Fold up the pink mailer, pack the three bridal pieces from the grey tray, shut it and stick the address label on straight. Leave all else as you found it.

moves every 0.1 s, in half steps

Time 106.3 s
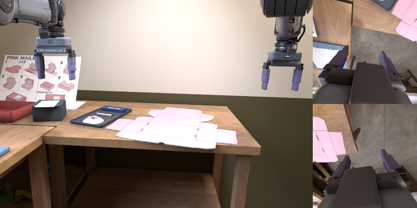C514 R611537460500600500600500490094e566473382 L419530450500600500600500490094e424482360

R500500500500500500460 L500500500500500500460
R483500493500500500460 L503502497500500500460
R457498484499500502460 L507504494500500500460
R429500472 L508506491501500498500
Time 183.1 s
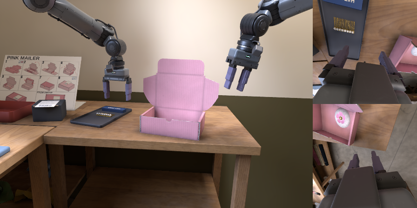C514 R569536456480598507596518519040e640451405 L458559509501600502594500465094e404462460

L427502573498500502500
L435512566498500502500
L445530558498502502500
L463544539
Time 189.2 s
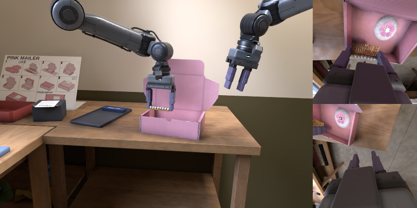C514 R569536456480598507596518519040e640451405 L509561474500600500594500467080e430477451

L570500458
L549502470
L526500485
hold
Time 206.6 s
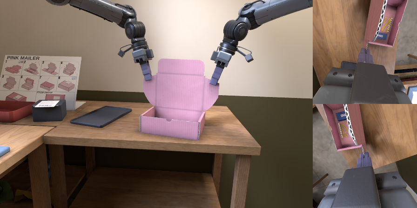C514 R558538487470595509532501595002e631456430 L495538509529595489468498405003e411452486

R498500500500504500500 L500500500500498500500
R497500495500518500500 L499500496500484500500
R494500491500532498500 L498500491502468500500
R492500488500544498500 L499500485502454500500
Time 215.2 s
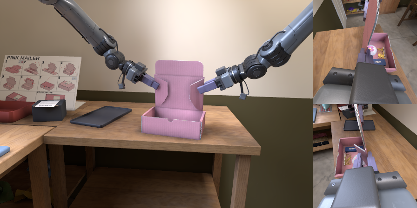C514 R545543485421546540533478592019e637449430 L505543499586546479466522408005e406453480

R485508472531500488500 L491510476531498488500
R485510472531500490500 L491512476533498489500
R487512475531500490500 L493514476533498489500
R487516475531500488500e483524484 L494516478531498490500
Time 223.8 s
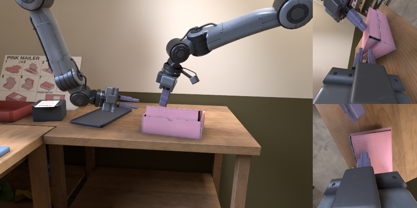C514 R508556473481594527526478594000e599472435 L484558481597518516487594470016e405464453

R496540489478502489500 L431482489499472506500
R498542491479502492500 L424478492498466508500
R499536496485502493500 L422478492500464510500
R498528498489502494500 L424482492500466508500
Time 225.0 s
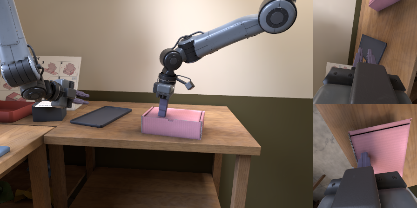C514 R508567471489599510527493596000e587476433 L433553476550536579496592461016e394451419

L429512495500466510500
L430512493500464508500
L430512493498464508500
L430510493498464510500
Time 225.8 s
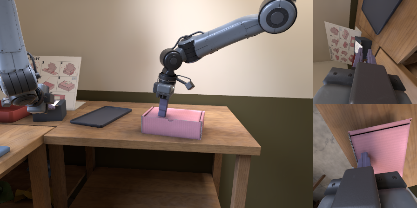C514 R508567471489599510527493596000e587476433 L400558474497541591505591459016e404454405

L433524525501474506500
L443532545499482506500
L459530551499490504500
L474524546
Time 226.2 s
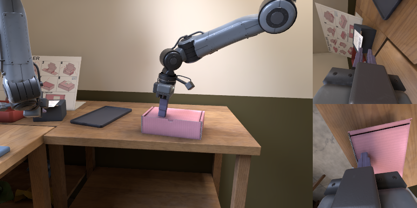C514 R508567471489599510527493596000e587476433 L389564483485540590506592460016e409461410

L488514526
hold
hold
hold
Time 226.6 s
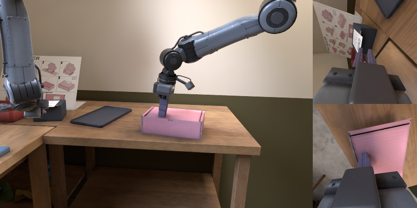C514 R508567472489599510527493596000e587476433 L388565485485540590507591460016e410463413

R502494500 L498502518500500500508
R502486500 L495502536
R504480503 L494502540
R502478502 L493502531
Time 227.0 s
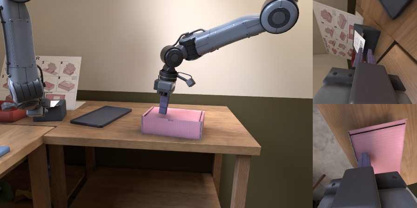C514 R508563472489599511527493596000e588476432 L387566492485540590507592460017e410464416

R502482500 L495500525
R502486500 L496500520
L498500512
hold
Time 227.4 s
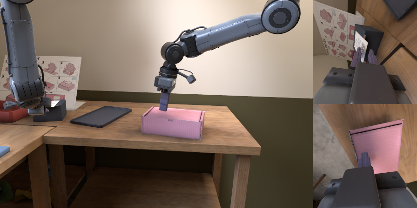C514 R509561472489599511527493596000e589476432 L387566495485540590507591460024e409464418

R500500500 L500500500
hold
L502500500500500500476
hold
hold
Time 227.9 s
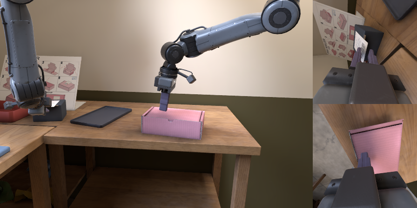C514 R509561472489599511527493596000e589476432 L387566495485540590507591460024e409464418

hold
hold
hold
L498502498
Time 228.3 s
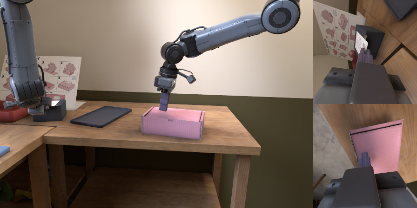C514 R509561472489599511527493596000e589476432 L387565495485539591506592461004e409464418

R506498501 L499484494
R510498502500500502500 L503460486
R516498501499500504500 L511442466
R520500500499500504500 L527430448496502499500e436422462
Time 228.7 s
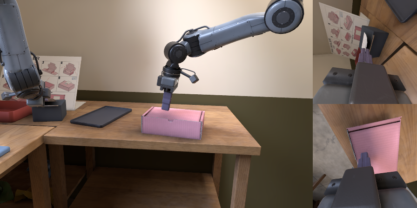C514 R511560472487599510527494596000e591476431 L388555490485541590506591460000e401456413

R523500505501500504500e526492503 L557442461496506499500e456440476
R529496510501498504500 L587464477496508499500
R535496509499498504500 L604480481496510499500
R534498505499500506500 L606486481498510502500
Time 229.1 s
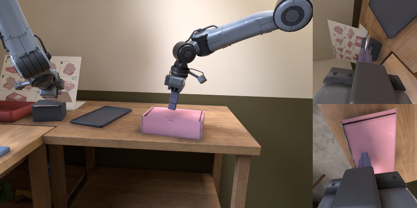C514 R518560474484598510527495596000e597475431 L408547485491544589504590456000e395447408

R531496507501500506500 L604488483498510502500
R535496509501500506500 L605488485496510499500
R533498509501500506500 L605488487496510499500
R531498509499500506500 L603490487496510499500
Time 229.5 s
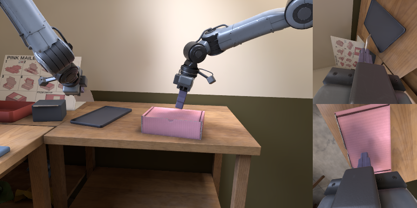C514 R524559476479597511527495596000e604473429 L428545482496546589501589454000e398448405

R533498507499500506500 L603490487496510499500
R535496509501500506500 L604490489496510501500
R533496507501500506500 L606494490496510501500
R533496507499500506500 L606498490494510499500
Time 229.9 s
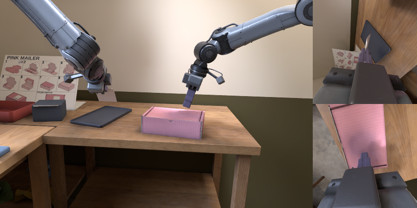C514 R532558477475596511527497596000e611470427 L452543479502549587497587451000e404453402

R533498507499500504500 L606498492494510499500e535532499
R533498509501500504500 L606500494496510499500
R533498509501500506500 L605502496496510499500
R533496509501498506500 L606502494496510501500
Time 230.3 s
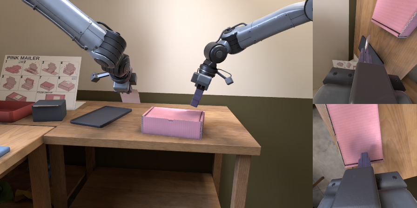C514 R540558479470595510527498596000e616468426 L478543477509553584493585448000e414460402

R533496509499498506500 L605502496496510501500
R533496507499500506500 L607502496494510499500
R529496508501500504500 L607502496494510499500
R525498505501500504500 L605502496496510501500
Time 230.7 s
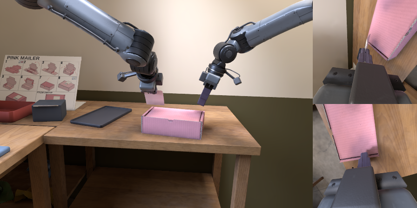C514 R547557481467594510526499596000e621466424 L502543476516556581489583445000e428467401

R522498505499500504500 L603500495496510501500
R520498504499500504500 L601502495496510499500
R516498503 L583502495496508499500
R510500502 L560500496496506499500
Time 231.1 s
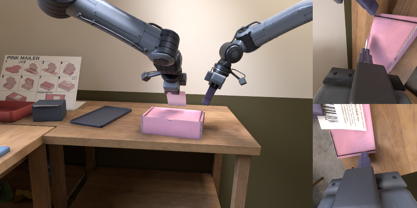C514 R551557482464593510526500596000e623464423 L522544475521558579485581444000e442472402

L529500498
R500500502 L508500500
R500500500 L500500500
hold
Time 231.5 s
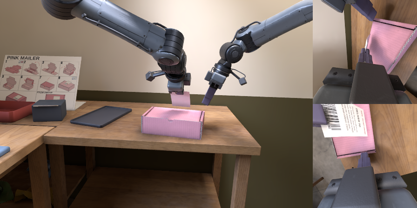C514 R551557482464593510526500596000e624464423 L525544475521559578484581443000e445472402

R498500500 L500502500
R487502505499500496500 L502516498
R471504510496500489500 L503530496
R456506517494500480500 L498532489
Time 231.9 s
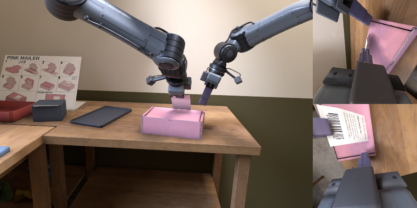C514 R547557484470595508527500596000e620465426 L525548475521558578485581444000e447473403

R447506519495500476500 L494530480
R445510517495500476500 L492530478
R450514514493500476500 L496532481
R456516513492500478500 L497532485
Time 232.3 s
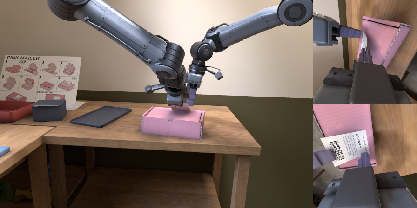C514 R535560487487599503527500596000e604470438 L524555470521558578485581444000e449473402

R461518512494500480500 L496534489
R467516509495500483500 L498534491
R474514507497500485500 L499530494
R485516503498500491500 L500518498
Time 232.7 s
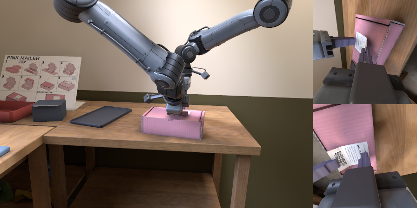C514 R528564489499600500526500596000e589471445 L524562469521558578485581444000e452474403

R496518501
R502516500
R500514500
hold
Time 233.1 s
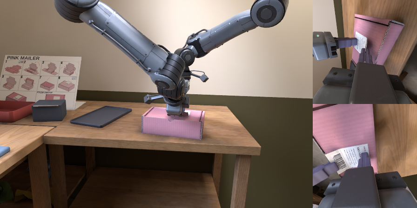C514 R528566489500600500526500596000e587470446 L524562469521559578485581443000e452474404

hold
hold
L500500500500500500512
L500498500
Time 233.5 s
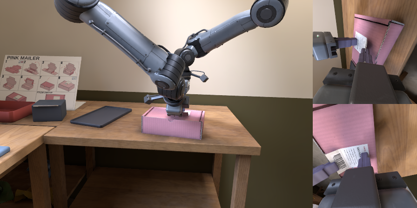C514 R528566489500600500526500596000e587471446 L524562469521559578485581443000e452474404

hold
hold
hold
hold
